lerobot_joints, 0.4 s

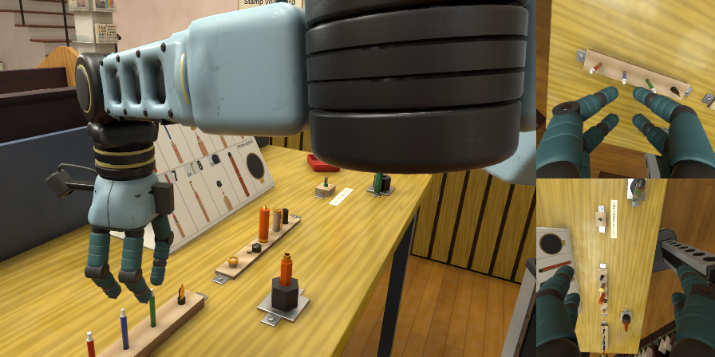R joints 43 109 -6 141 -51 101 62, 252 -297 329, 0 0 -100, -97 26 0, 112, tips 19 -66 131, 19 66 131, -19 66 131, -19 -66 131. L joints 89 48 -98 90 -90 81 -48, 516 241 116, -1 0 -100, -1 -100 0, 15, tips 19 16 131, 19 -16 131, -19 -16 131, -19 16 131. Torso joints 784. Base. Camera 305 626 397, 15 -93 -34, -98 -17 4
{"right_j1.pos": 43.4, "right_j2.pos": 108.9, "right_j3.pos": -6.4, "right_j4.pos": 141.3, "right_j5.pos": -51.0, "right_j6.pos": 101.2, "right_j7.pos": 61.9, "right_grip.pos": 100, "right_thumb_x.pos": 18.6, "right_thumb_y.pos": -65.9, "right_thumb_z.pos": 131.1, "right_index_x.pos": 18.6, "right_index_y.pos": 65.7, "right_index_z.pos": 131.2, "right_middle_x.pos": -18.6, "right_middle_y.pos": 65.7, "right_middle_z.pos": 131.2, "right_ring_x.pos": -18.6, "right_ring_y.pos": -65.7, "right_ring_z.pos": 131.2, "left_j1.pos": 89.2, "left_j2.pos": 48.2, "left_j3.pos": -98.4, "left_j4.pos": 90.2, "left_j5.pos": -90.4, "left_j6.pos": 81.2, "left_j7.pos": -48.4, "left_grip.pos": 14, "left_thumb_x.pos": 18.6, "left_thumb_y.pos": 15.6, "left_thumb_z.pos": 130.9, "left_index_x.pos": 18.6, "left_index_y.pos": -16.1, "left_index_z.pos": 131.3, "left_middle_x.pos": -18.6, "left_middle_y.pos": -16.1, "left_middle_z.pos": 131.3, "left_ring_x.pos": -18.6, "left_ring_y.pos": 16.4, "left_ring_z.pos": 131.3, "t1.pos": 783.6, "forward.pos": 0.0, "left.pos": 0.0, "turn_left.pos": 0.0}

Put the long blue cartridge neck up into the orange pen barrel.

{"right_j1.pos": 43.4, "right_j2.pos": 108.9, "right_j3.pos": -6.4, "right_j4.pos": 141.4, "right_j5.pos": -51.0, "right_j6.pos": 101.2, "right_j7.pos": 61.9, "right_grip.pos": 100, "right_thumb_x.pos": 18.6, "right_thumb_y.pos": -65.8, "right_thumb_z.pos": 131.2, "right_index_x.pos": 18.6, "right_index_y.pos": 65.7, "right_index_z.pos": 131.2, "right_middle_x.pos": -18.6, "right_middle_y.pos": 65.7, "right_middle_z.pos": 131.2, "right_ring_x.pos": -18.6, "right_ring_y.pos": -65.7, "right_ring_z.pos": 131.2, "left_j1.pos": 87.0, "left_j2.pos": 48.1, "left_j3.pos": -99.2, "left_j4.pos": 89.5, "left_j5.pos": -91.9, "left_j6.pos": 78.6, "left_j7.pos": -48.8, "left_grip.pos": 13, "left_thumb_x.pos": 18.6, "left_thumb_y.pos": 15.5, "left_thumb_z.pos": 131.3, "left_index_x.pos": 18.6, "left_index_y.pos": -16.0, "left_index_z.pos": 131.4, "left_middle_x.pos": -18.6, "left_middle_y.pos": -16.0, "left_middle_z.pos": 131.4, "left_ring_x.pos": -18.6, "left_ring_y.pos": 16.3, "left_ring_z.pos": 131.3, "t1.pos": 783.6, "forward.pos": -0.1, "left.pos": 0.1, "turn_left.pos": 0.0}
